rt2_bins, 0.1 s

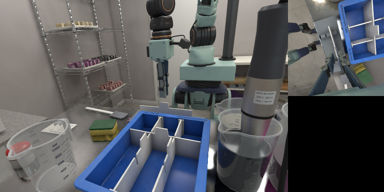R 425 -98 137, 0 -1 -100, 100 0 0, 15. Base. Camera 931 62 334, -84 -40 -37, -40 91 -9

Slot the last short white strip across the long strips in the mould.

0 128 128 128 128 128 128 227 128 128 128
